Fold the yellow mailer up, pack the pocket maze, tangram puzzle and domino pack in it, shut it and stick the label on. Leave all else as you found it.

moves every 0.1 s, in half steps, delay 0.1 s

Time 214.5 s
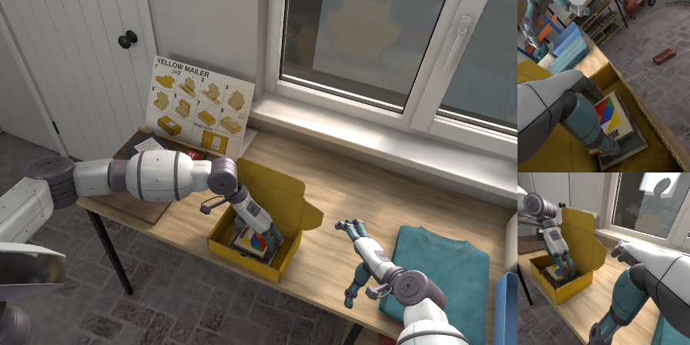C549 R564742378456587522500475597119t521455630i530659631m505660632e573688231 L508773416503600506411500546095t522500654i530385655m506384655e374710418

L500520500t500496500i500503500m500501500
Lt500501500i500499500m500499500
hold
Li500499500m500499500
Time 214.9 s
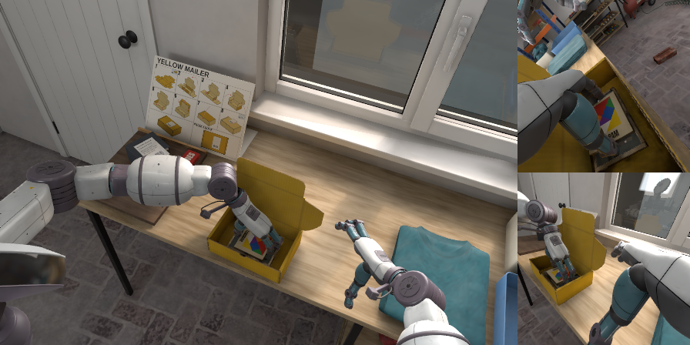C549 R565742378456587522500475597119t521455630i530659631m505660632e573688231 L508776416504600506411500546098t521502654i530384655m506383655e374713417

Lt500500501i500499500m500499500
Lt500502500i500497500m500497500
Lt500507499i500492500m500492500
Lt500507499i500491500
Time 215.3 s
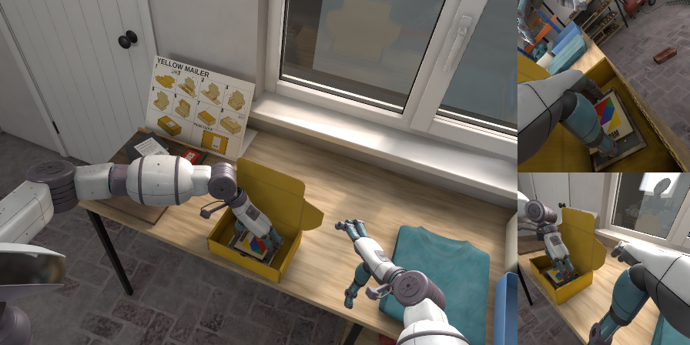C549 R565742378456587522500475597119t521455630i530659631m505660632e573688231 L508776416504600506411500546102t521503654i530381655m506381655e374713417

Li500493500
Lt500501500i500499500m500497500
Li500502500
Lm500497499
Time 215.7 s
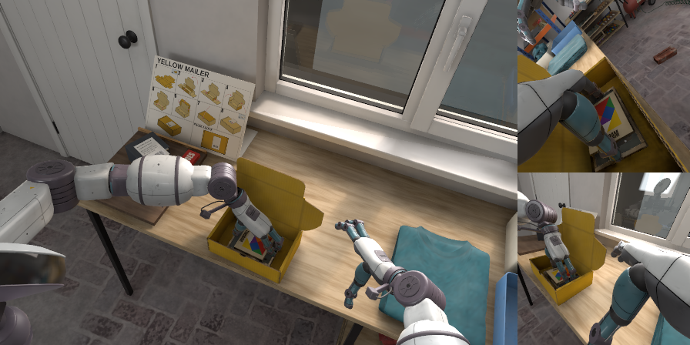C549 R565742378456587522500475597119t521455630i530659631m505660632e573688231 L508777416504600506411500546114t521510653i530375655m506375655e374713417

hold
Li500495498m500499500
Li500494497m500501500
Li500493497
Li501493496
Li501492496
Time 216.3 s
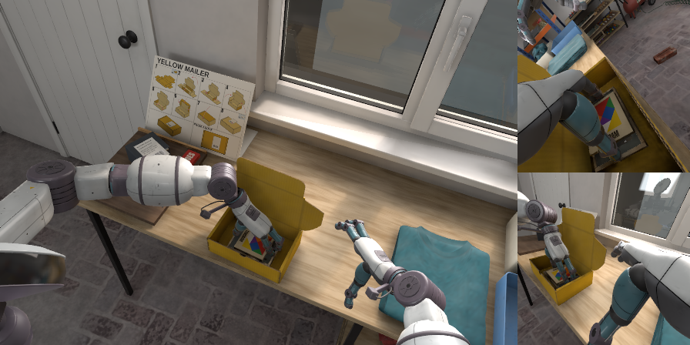C549 R565742378456587522500475597119t521455630i530659631m505660632e573688231 L508777416503600506411500546113t521509653i529378656m506374654e374713417

L499494498t500499500i500495498m500502500
L492454499t500498500i500503500
L481414501t500497501i500509503m500502501
L458402513t500491502i500513503m500504501e455448519
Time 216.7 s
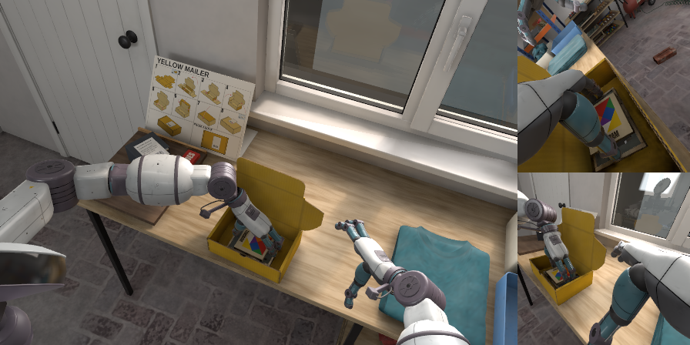C549 R565742378456587522500475597119t521455630i530659631m505660632e573688231 L507774415503600506411500546114t521508653i530371653m506375654e373712417

L431424524t500498500i500504501m500504500
L411456540500500500500t500499499i500501499m500504499
L398486547500500500500t500501499i500500499m500504500
L392502551t500498499e401494494
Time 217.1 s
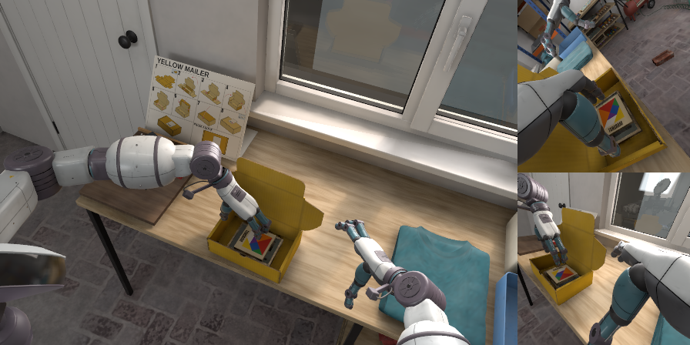C549 R565742377456587522500475597119t521455630i530659631m505660632e573688231 L495757420504600507411500546103t522503654i530381655m506380654e361703420

L391502550500500500500t500498500i500502500e403490490
L392502551t500501500m500501500e405490486
L395502552501500502500t500498500i500504500m500504500e413492483
L403502563501500502500t500499500i500501500m500500499e425492484
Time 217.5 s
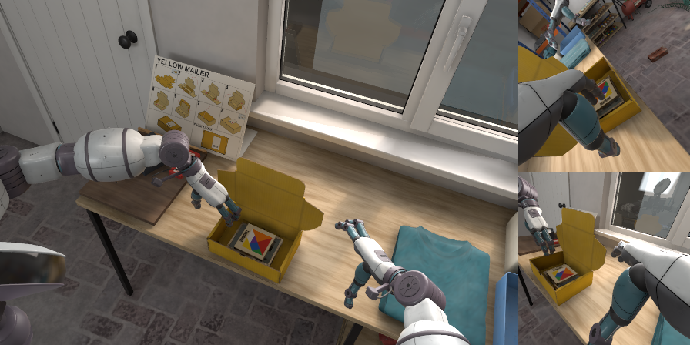C549 R565742378456587522500475597119t521455630i530659631m505660632e573688231 L473757431505600508411500546099t522502653i530383655m506382655e340702418

L413498575t500494501i500503501m500501500e442490487
L435496592t499500500i500502500m500501500e471492493
L454494605498498501500t500497500i500504500m500505501e501492502
L473490614t500499499m500505500e527492511
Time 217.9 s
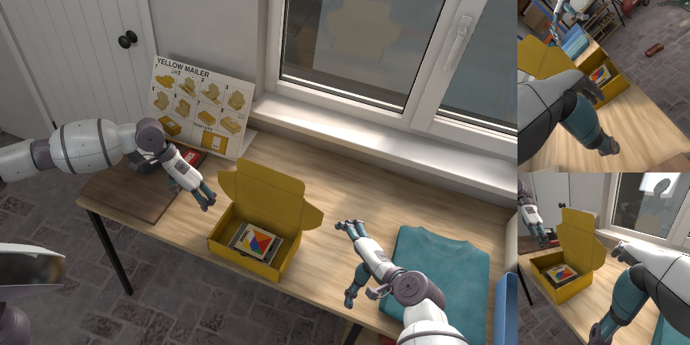C549 R564742378456587522500475597119t521455630i530659631m505660632e573688231 L455757446505599509411500546094t522499654i530386655m506384654e328701416

L483492615t500497500i500504500m500505500e546492517
L488490616500500503500t500497500i500504500m500504500e557488519
L488486618500498503500t500496500i500504500m500504500e564484519
L488486618500498503500i500503500m500503500e578482521
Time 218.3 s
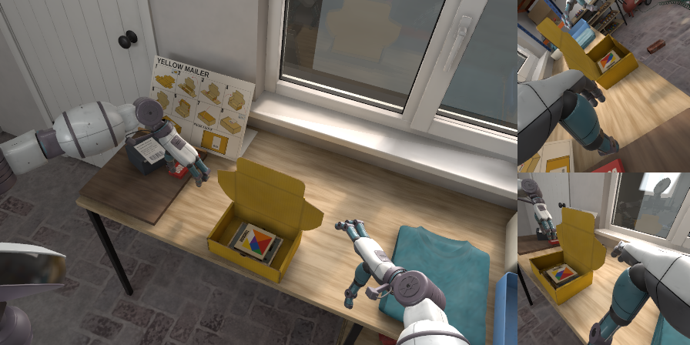C549 R565742378456587522500475597119t521455630i530659631m505660632e573688231 L450756469505600508411501545086t522497654i530391655m506390655e336699418

L489488617500498503500t500497500i500504500m500504500e586478518
L490492612t500497500
L490496605t500496500
L493516581502498503500
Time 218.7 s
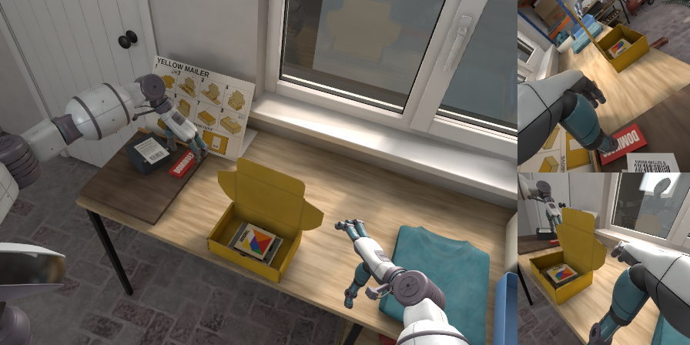C549 R564742378456587522500475597119t521455630i530659631m505660632e573688231 L447754493504600506410501545078t522493654i530395655m506395655e353695422

L497540551t500501500
L500544524t500496500i500504500m500503500
L500524510t500499500i500501500m500501500
Lt500497500i500502500m500501500
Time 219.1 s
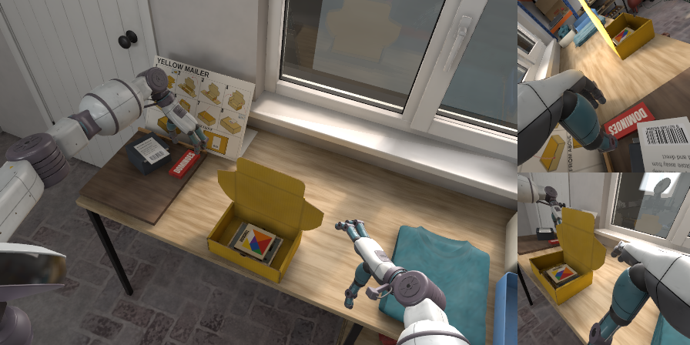C549 R565742378456587522500475597119t521455630i530659631m505660632e573688231 L446761505503600506410501544074t522491654i530396655m506396655e369695422

L500500500t500499500i500498500m500499500
L502500499500500500500
hold
Li500501500m500501500
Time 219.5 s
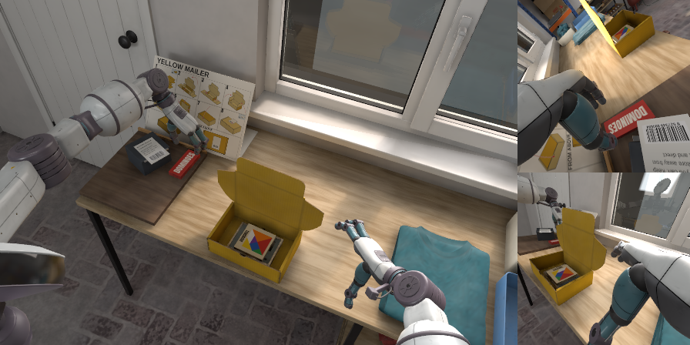C549 R564742378456587522500475597119t521455630i530659631m505660632e573688231 L446761505503600507410500544072t522488654i530396655m506396655e370695422

L500522500500502500500t500499500
L497550500500504500500t500501500i500500499
L499568498t500499500i500500499
L500562500i500499500
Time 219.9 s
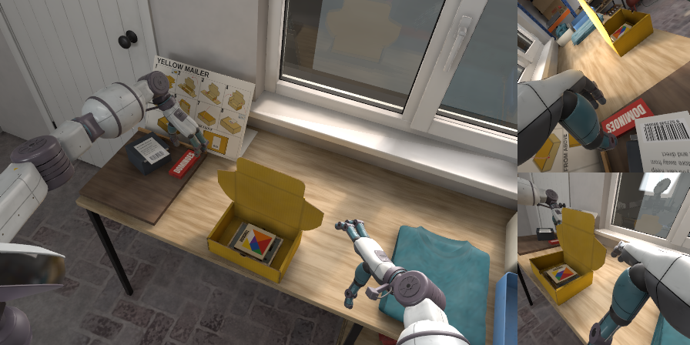C549 R564742377456587522500475597119t521455630i530659631m505660632e573688231 L446766505503600506411500545071t522488654i530397655m506397655e372697422

L500550500i500500501
L500536500
L500520500
hold
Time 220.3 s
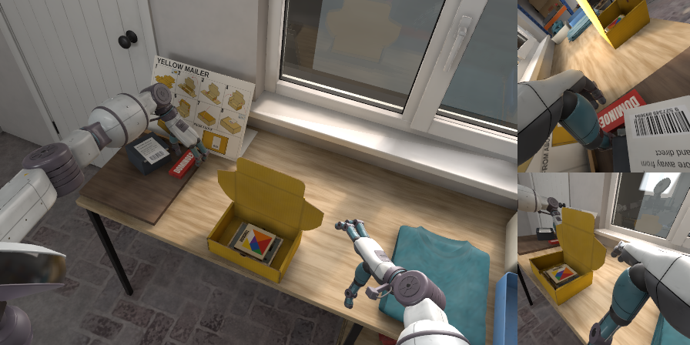C549 R565742378456587522500475597119t521455630i530659631m505660632e573688231 L446777505503600506411500545070t522487654i530396655m506397655e377701420

hold
Lm500501500
Lt500496500i500504500m500505500
Lt500493500i500507500m500508500
Lt500490500i500510500m500510500
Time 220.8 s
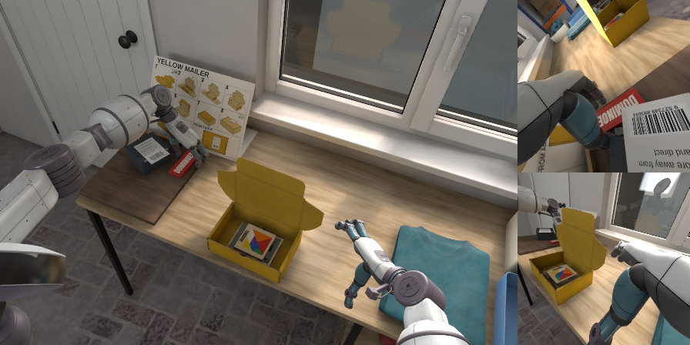C549 R565742378456587522500475597119t521455630i530659631m505660632e573688231 L446778505503600506411500545068t522487654i530397655m506398655e377701420

Lt500489500i500511500m500511500
Lt499490500i500506500m500506500
Lt500503500i500506500m500501500
Lt500497499i500504499m500502499
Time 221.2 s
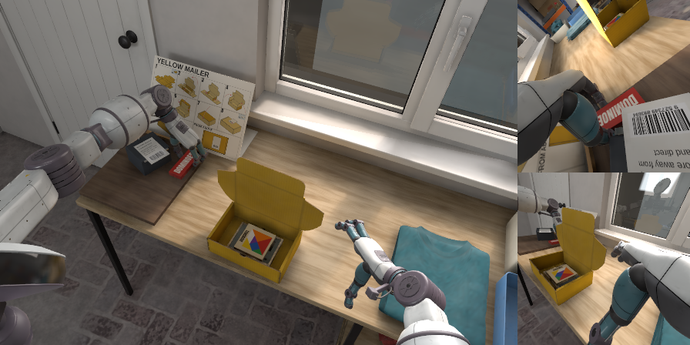C549 R565742378456587522500475597119t521455630i530659631m505660632e573688231 L446778505503600506411500545049t522478654i530408655m506409655e377701420

Lt500490498i500508498m500505498
Lt501480497i500510498m500507498
Li500510498
Lt502481497i500512498m500507499
hold
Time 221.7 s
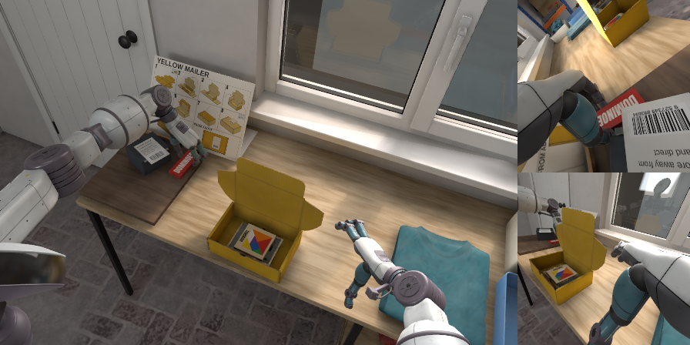C549 R565742378456587522500475597119t521455630i530659631m505660632e573688231 L446778505503600506411500545046t522477653i530411655m506410655e377701420

L500496500m500508498
L500492500
L500478500
L500462500e480480507
L500448500e474474508
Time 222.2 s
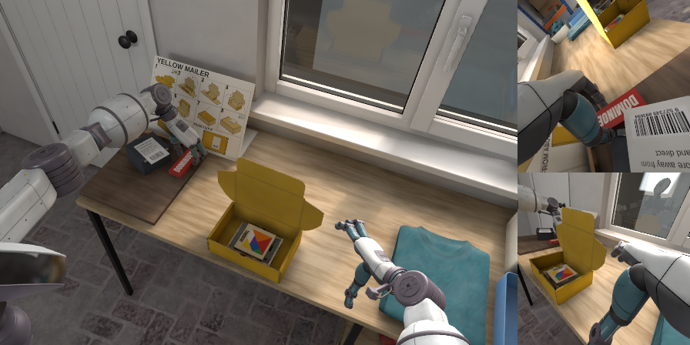C549 R565742378456587522500475597119t521455630i530659631m505660632e573688231 L446775505503600506411500545046t522477654i530411655m506411655e376701420

L499446498
L499462498
hold
hold
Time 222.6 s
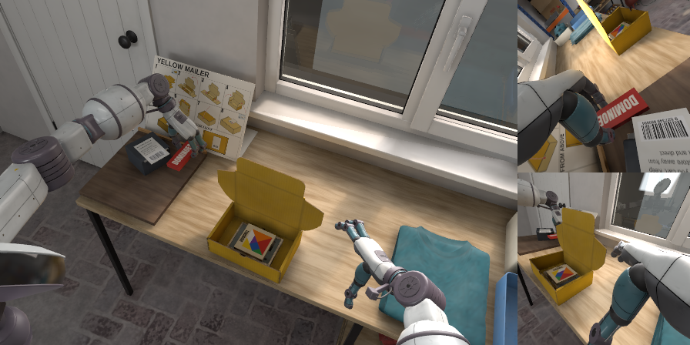C549 R564742378456587522500475597119t521455630i530659631m505660632e573688231 L446766505503600507411500545046t522477654i530411655m506411655e371697422

L503500500
L502498499
L501468492
L502430482
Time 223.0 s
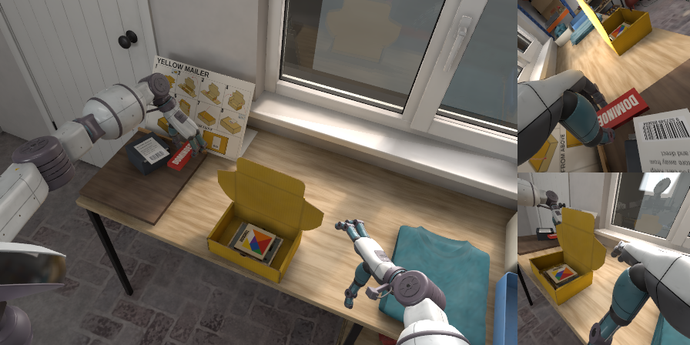C549 R565742378456587522500475597119t521455630i530659631m505660632e573688231 L446766505503600506411500545046t522477654i530411655m506411655e371696422

L508424455
L513456425e406498498
L518490400e401512491
L521500390e410516487
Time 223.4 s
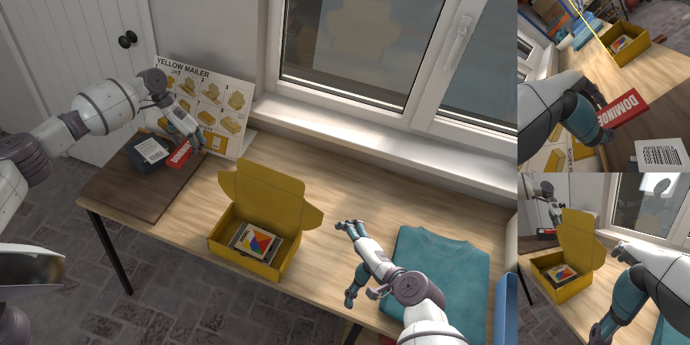C549 R564742377456587522500475597119t521455630i530659631m505660632e573688231 L448753494503600507411499545046t522477654i530411655m506411655e357694422

L522504385e424520485
L521506383e434516485
L522504385e444512486
L523504384e454510486
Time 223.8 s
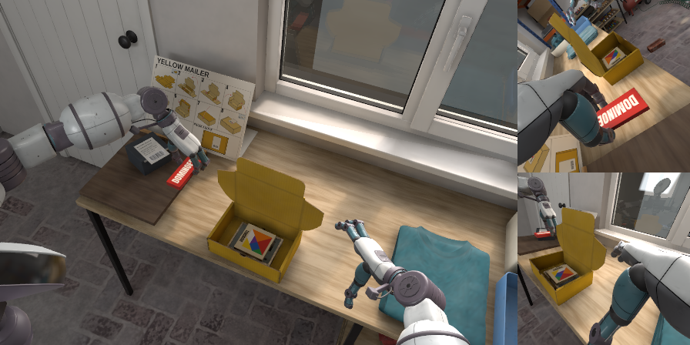C549 R565742378456587522500475597119t521455630i530659631m505660632e573688231 L452753471502600507411499545046t522477654i530411655m506411655e341697420

L531504388e471508491
L546506395e492508496
L564508406e518510502
L584510422499500498500e545512508
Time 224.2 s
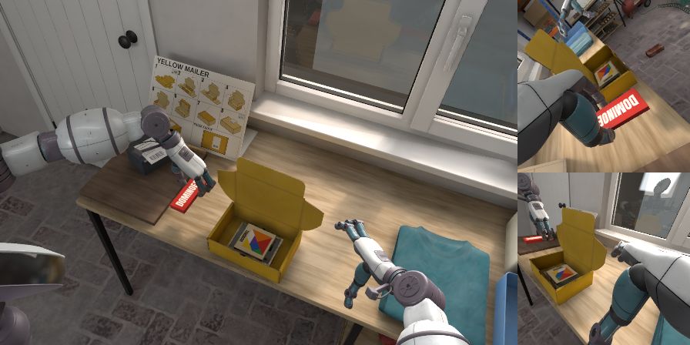C549 R564742378456587522500475597119t521455630i530659631m505660632e573688231 L459753448503600507411499545046t522477654i530411655m506411655e334698418

L596510438e564510511
L604510447e580510513
L606508453t500481496m501507498e587508510
L606508453e592512506
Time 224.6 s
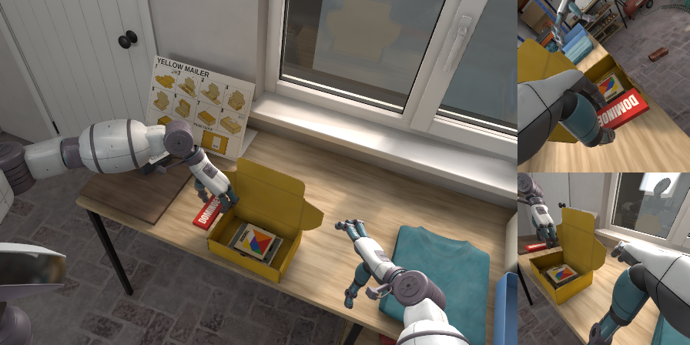C549 R565742378456587522500475597119t521455630i530659631m505660632e573688231 L479755435503600506411500545046t522477654i530411655m506411655e346700420

L604508454e590508503
L604510454502500499500e593506501
L598518458e588508497
L585536465e579518491
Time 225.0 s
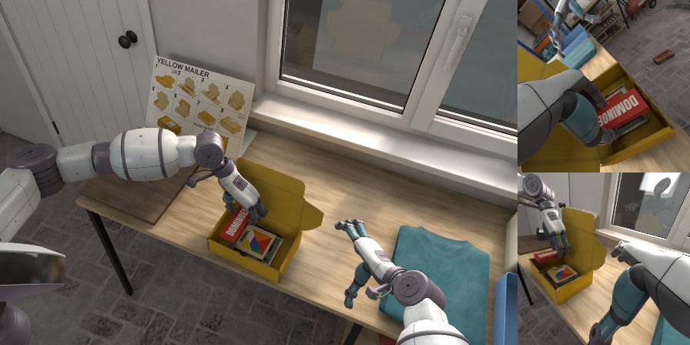C549 R565742378456587522500475597119t521455630i530659631m505660632e573688231 L501757426503600506411500545046t522477653i530411655m506411655e365702421

L558556479
L530568494
L508568504
L499552506
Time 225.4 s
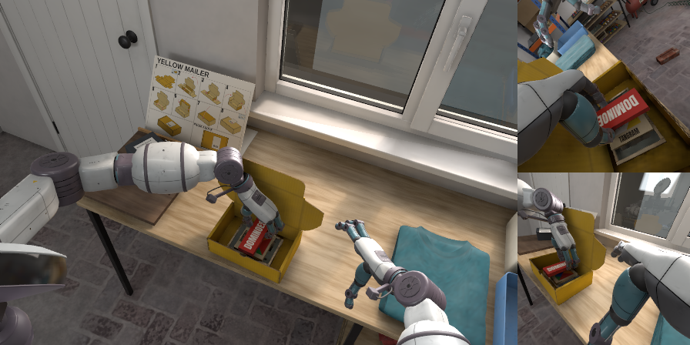C549 R565742378456587522500475597119t521455630i530659631m505660632e573688231 L511769422502600506411500545046t522477653i530411655m506411655e378707418

L498530501502502499500t501491499i500506499m500503499
Lt500499500i500500501m500501500
L498512501t500501500i500499500m500499500
Li500498500
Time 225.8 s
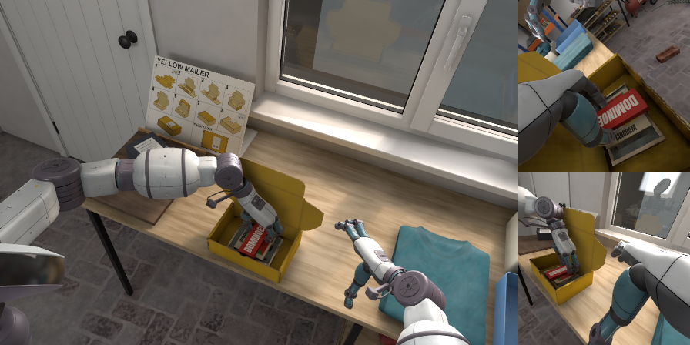C549 R564742377456587522500475597119t521455630i530659631m505660632e573688231 L511773422504600506411500546048t522479653i530411655m506410655e379711417

Lt500499500m500498500
Lt500499500i500497500m500498500
Lt500503500i500492501m500495500
Lt500506500i500486501m500491500
Lt500508500i500483501m500491500
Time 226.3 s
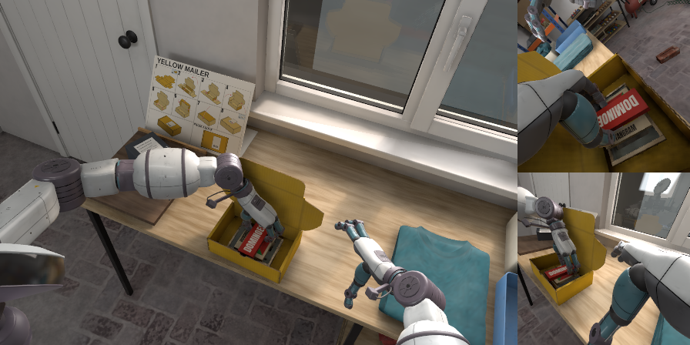C549 R564742377456587522500475597119t521455630i530659631m505660632e573688231 L511773422504600506411501546052t521481653i530411654m506407655e379711417

Lt500505500i500481500
Lt500500499i500484500
Lt500498500i500487500
Li500491500
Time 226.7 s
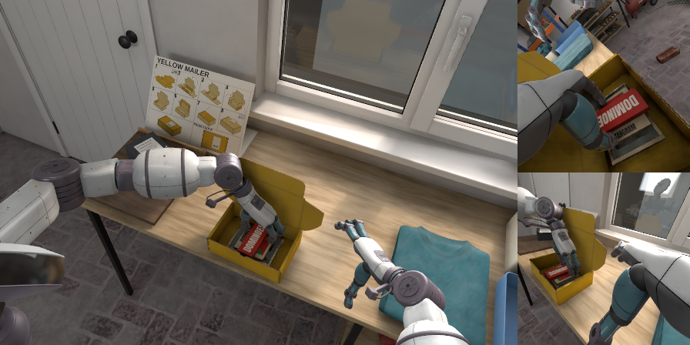C549 R564742378456587522500475597119t521455630i530659631m505660632e573688231 L511773422504600506411501546069t521487653i530398654m506399655e378711417

hold
Li500506500
Lt500494499i500504500m500501500
Lt501487499i500508501m500503500
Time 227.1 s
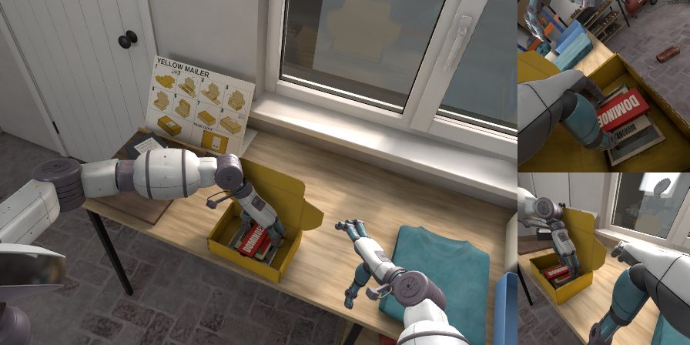C549 R565742377456587522500475597119t521455630i530659631m505660632e573688231 L512774422504600506411501546071t521486653i530390654m506400654e379711417

Lt501481498i500510500m500505499
Lt501488499m500504500
R501500504498504501500m500499500 L494506499503500500500t500495500i500506500m500501500
R501496512495510503500t500504503i500497502m500498501 L492506496504500499500t500506501i500501500m500497500
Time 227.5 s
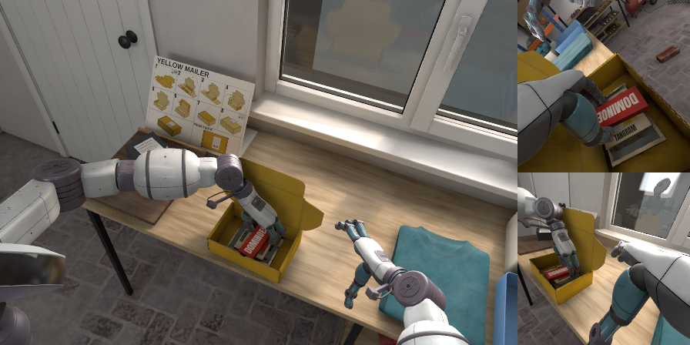C549 R565742377456587522500475597119t521455630i530659631m505660632e573688231 L512774422504600506411501546052t522472652i530398655m506402654e379711417

R499494516493514507500t500502501i500499502m500498502 L490506492508500497500t499510501i500502500m500498500
R498492518491516509500t500505504i500496505m500495505 L491506491508500497500t500516501i501498500m500495501e483494504
R500494517490516507500t500505503i500496504 L490506490508500497500t500511500i501502500m500500501
R500492517490516507500t500504504i500494505m500495505 L493506490509500496500t500511500i501499500m500497500
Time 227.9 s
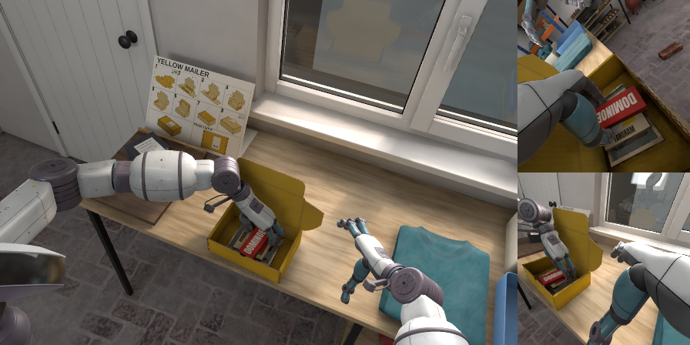C549 R564741380454586522510480597119t521458632i530658633m505658634e573688232 L511774421506599511411501546061t521480653i529398655m506399654e376711417

R500494517490516507500t500504505i500493506m500495505 L492506489509500496500t500503500i501501500m500499500
R500492517493516507500m500495504 L492506489509500499500t500504500i501497500m500495500
R500494517493516507500t500504504i500494504m500494504 L492506489509502499500t500501500m500498500
R500494517492516506500t500504503i500496503m500495504 L492506489509502499500t500504500i501493500m500495500
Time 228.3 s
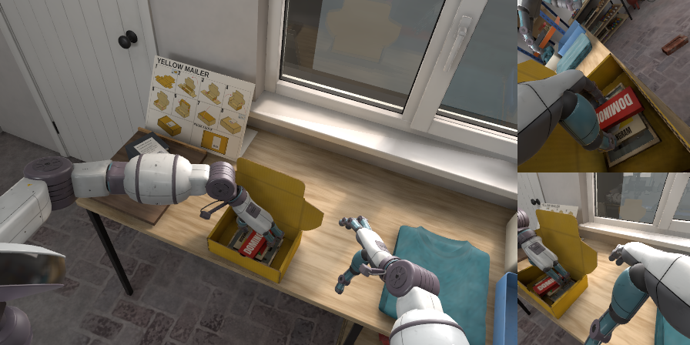C549 R564739384451585522522487597119t521464638i530650640m505651640e574688234 L510774419509598517411501545072t521489653i529397654m506396655e372710418

R500494517490516507500i500495504m500495504 L492506489509502496500t500502500i502495500m500498500
R500494517490516507500t500502501m500496503 L492506489509500496500t500505500i502491500m500495500
R503494518493516507500t500505503i500495504m500495504 L492506489508500497500t500501500i501495500m500498500
R501494516493516507500t500506504i500496503 L493504490509500499500t500504500i501493500m500495500
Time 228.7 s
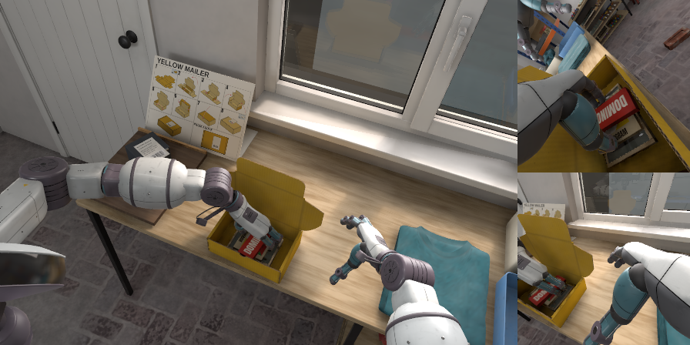C549 R564738387449583522533495594119t521468641i530645644m505645645e574688237 L509774418512597523411501545081t521492653i530391654m506392655e369711418

R501494516490516507500t500505503i500494504m500495504 L494502492509500496500t500502500i500498500m500498500
R500492517490514507500 L495500489509500496500t500505500i500495500m500495500
R498494518492514506500t500505502i500495503m500494503 L493500490509502496500t500503500i499500500m500498500
R500494517492516506500t500503502 L493500490509502496500t500506500i499498500m500495500
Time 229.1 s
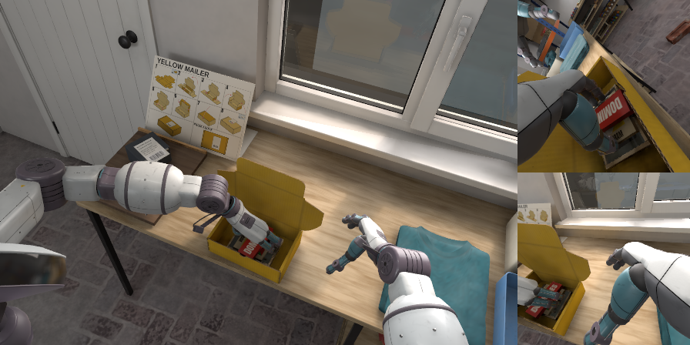C549 R564736390447582523543503590119t521474645i530639649m505640649e575689240 L508774416515595529411500545089t521496653i531385654m506388655e366712418

R499494516490516507500t500506503i500495503m500495503 L494502492508500497500t500503500i499500500m500497500e488498501
R499492516491516509500t500506503 L496502491507500495500t500505500i500496500m500494500
R500494517493516507500t500506501i500493503m500497501 L497506492508500494500t500502500i500498500m500497500
R501494516492516506500t501500500i500497501m500499500 L495516493508500497500t500505500i500496500m500495500
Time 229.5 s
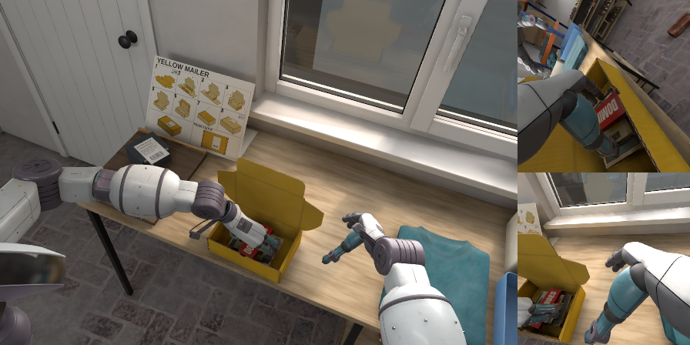C549 R564735394445580524553511584119t521480648i530634652m506634653e575689244 L507774414517592534411500546098t521501653i530382654m506383655e364712418

R500494517490516507500t501501502i500496502m500496502 L497532495506500498500t501507500i500493500m500493500
R500492517490516507500t500504503i500497501 L501550502t501509499i500491500m500490500
R500494517490516507500t500509504m500496501 L501568504t501510498i502489498m500489499
R504496519490516507500t500506502i500498501m500495500 L502578506t500510496i504486495m500489497
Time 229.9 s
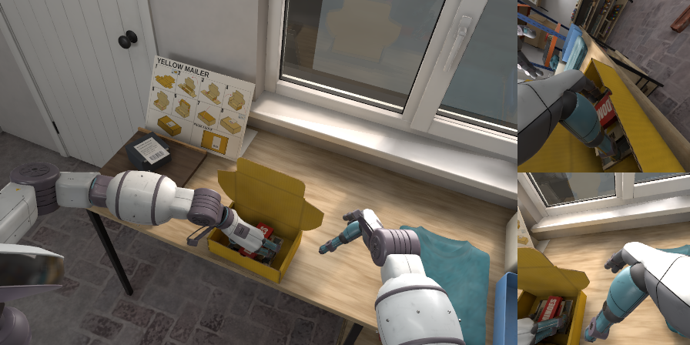C549 R564733397444579525561519577119t522482650i530629654m506631654e576690248 L506777413521590537411502546115t521510653i526375654m506374655e362715416

R505500521491516509500t500506502i500496501m500495500e502496520 L502578506t502513493i505483493m500489495
R507504524491516509500t500506501i500494500m500494500 Lt503518491i507476488m500493495
R508502526491516509500t500508501m500494500 L501568509t510519487i512479487m501494494
R504500524490514507500i500497499m500495500 Lt516517490i507487489m500489491
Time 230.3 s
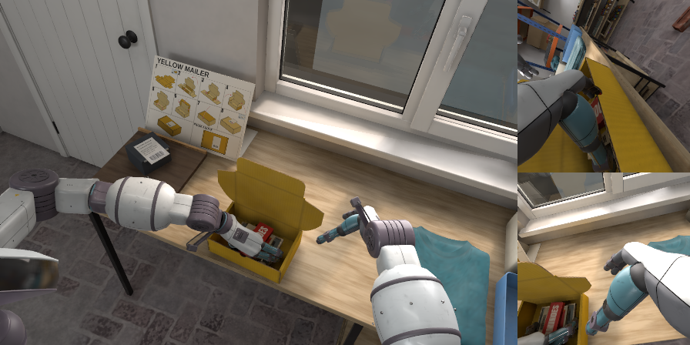C549 R563731400442577528568527568112t522491653i529623655m506625654e576689252 L507783412521590538411501546119t505524644i526357647m506361650e363719415

R499494523490514507500t499504500i500495500m500494500 Lt515516487i508490489m500486489
R498494521490516507500t500503500i500497500m500498500 Lt514511489m501487490
R503494518490516507500t500512501i500491501m500495500 Lt517505494i508498497m501491493
R504496517490516507500t500500499i500498500m500498500 Lt512501497i505499497m501495496
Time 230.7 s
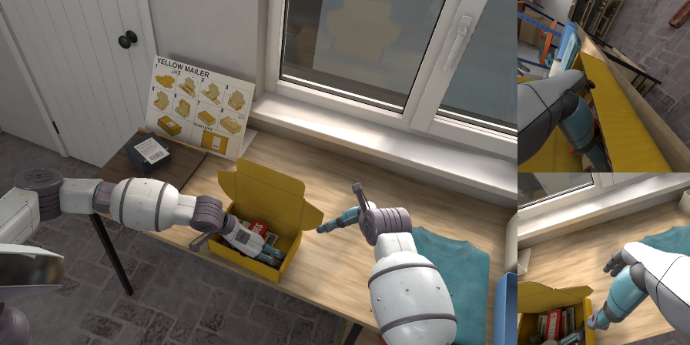C549 R563731404441575529573535558099t521498653i529618654m506618654e576690258 L506785414520590538411500545119t514544630i528340630m505348638e363719415

R501494516493516507500t500501499i501496500m500495500 Lt507495504i502503502m500501500
R498496518493516507500t500501499i501497500m500495500 Lt505494505i500504503m500502501
R497496517490516507500t500505500i500495500m500495500
R497498517490516507500t500506500i500496500m500495500 Lt506494505
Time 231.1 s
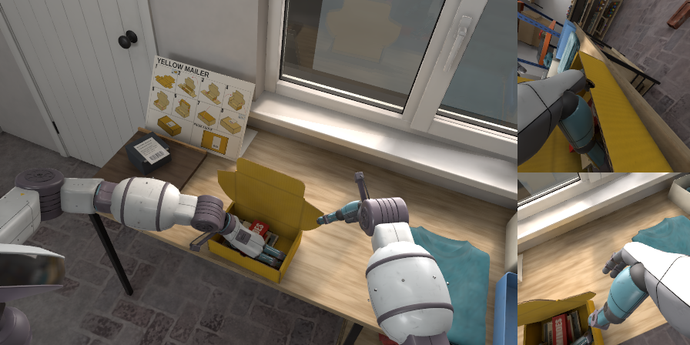C549 R564729407440574531577542547090t522502653i530612655m506613654e576690263 L506786414519590538411499546119t515544630i528338628m506345636e364719415

R497498517490516507500t500510501i500495500m500497500
R497498517491514509500t500502500i500499500m500499500
R489500520492512506500t500503500i500497500m500497500
R481500525493510505500t500502500m500498500
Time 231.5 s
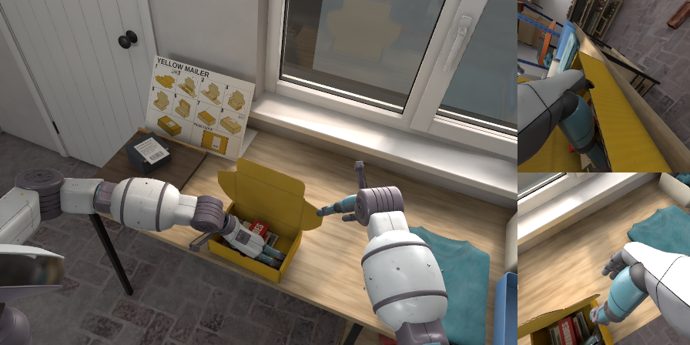C549 R563728410440573533579550536077t522510654i530607655m506609654e576690268 L506786414519590538411499546119t515544630i528338628m505346636e364719415

R465502534497506502500t500513500i500491500m500495500e495500538
R450506537498504501500t500501500i500498500m500498500e495498538
R439510535t500505500i500496500m500497500
R438512534t500495500i500503500m500499500
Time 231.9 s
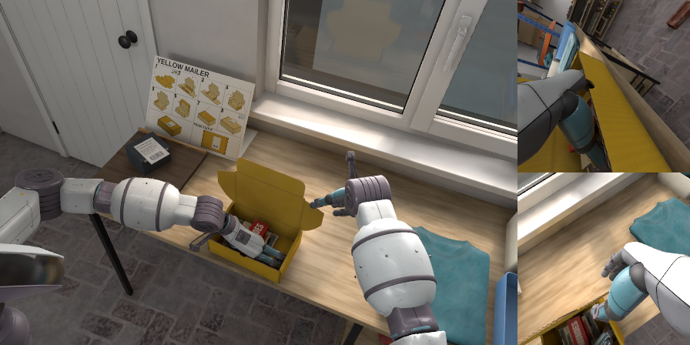C549 R556728416440572534580552530066t522517653i530601655m506605654e575690275 L506786414519590538411499546119t515544630i528339628m505346636e364718415

R452510526
R476506514
hold
hold
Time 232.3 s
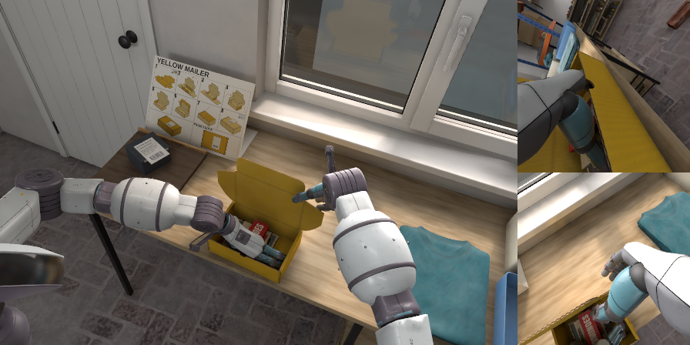C549 R546730421440572534580552529071t522513653i530604655m506604654e573692281 L506786414519590538411499546119t514544630i528339628m505346636e364719415

Rt500499500
hold
hold
R503506505
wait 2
